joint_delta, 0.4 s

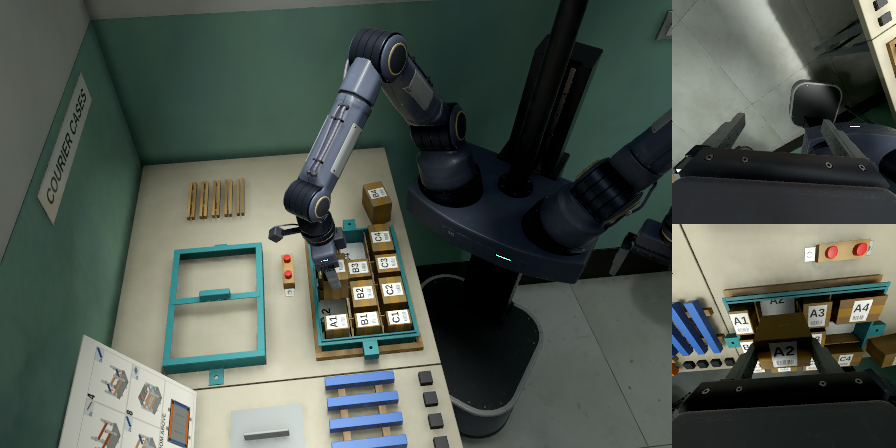R joints -8 35 -16 88 -3 65 47, 484 -226 166, -15 16 -98, -77 -64 1, 72. L joints -17 -14 -21 113 -26 80 1, 289 333 310, 0 0 -100, 0 -100 0, 110. Torso joints 577. Base. Camera 1108 196 1135, -56 -37 -74, -55 84 0

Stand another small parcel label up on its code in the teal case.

R515549503491510455491497 L500500500500500501500500 B500500500
